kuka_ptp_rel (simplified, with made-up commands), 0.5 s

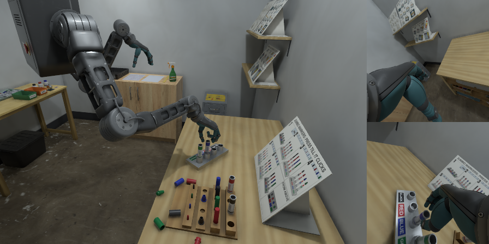R joints -3 35 -7 98 5 -65 53, 497 -434 129, 0 0 -100, 81 -59 0, 33, tips 15 23 124, 24 71 125, 6 71 125, -10 41 64. L joints 20 -7 -27 128 -15 -115 18, 454 70 421, 0 0 -100, -100 0 0, 96, tips 15 12 123, 21 -106 124, 4 -106 125, -13 -107 122. Torso joints 568. Camera -189 -1026 669, 59 67 -44, 76 -65 2

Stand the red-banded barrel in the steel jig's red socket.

R: PTP_REL {A1 -7.99, A2 5.46, A3 11.45, A4 5.44, A5 4.57, A6 -4.63, A7 3.34}
R: GRIP(33.6)
R: SET_ring({ring_x -0.7, ring_y -0.9, ring_z 1.2})
L: PTP_REL {A1 0.02, A2 0.03, A3 0.04, A4 0.05, A5 0.02, A6 -0.06, A7 -0.05}
